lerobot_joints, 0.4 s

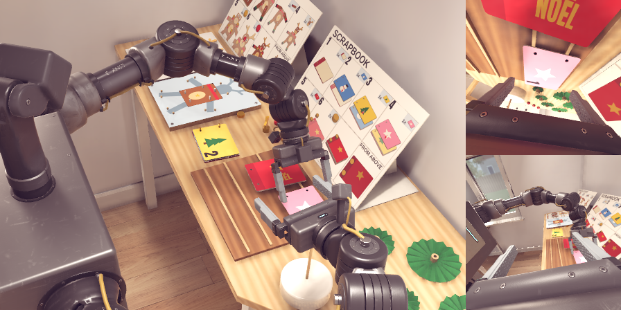R joints 59 42 -25 119 -61 26 -99, 461 -103 320, -3 98 -19, 100 4 3, 110. L joints 94 23 -107 71 -47 32 56, 636 94 67, -3 -58 -81, 100 -6 0, 110. Torso joints 627. Camera 60 -712 1078, 31 66 -68, 91 -42 1
{"right_j1.pos": 59.3, "right_j2.pos": 41.7, "right_j3.pos": -25.4, "right_j4.pos": 118.8, "right_j5.pos": -60.5, "right_j6.pos": 26.3, "right_j7.pos": -99.1, "right_grip.pos": 100, "left_j1.pos": 94.4, "left_j2.pos": 22.9, "left_j3.pos": -107.0, "left_j4.pos": 70.8, "left_j5.pos": -47.5, "left_j6.pos": 32.0, "left_j7.pos": 55.8, "left_grip.pos": 100, "t1.pos": 626.7}

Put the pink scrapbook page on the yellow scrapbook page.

{"right_j1.pos": 59.3, "right_j2.pos": 41.7, "right_j3.pos": -25.4, "right_j4.pos": 118.8, "right_j5.pos": -60.5, "right_j6.pos": 26.3, "right_j7.pos": -99.2, "right_grip.pos": 100, "left_j1.pos": 92.7, "left_j2.pos": 22.2, "left_j3.pos": -106.5, "left_j4.pos": 70.3, "left_j5.pos": -46.5, "left_j6.pos": 30.9, "left_j7.pos": 56.2, "left_grip.pos": 100, "t1.pos": 626.6}
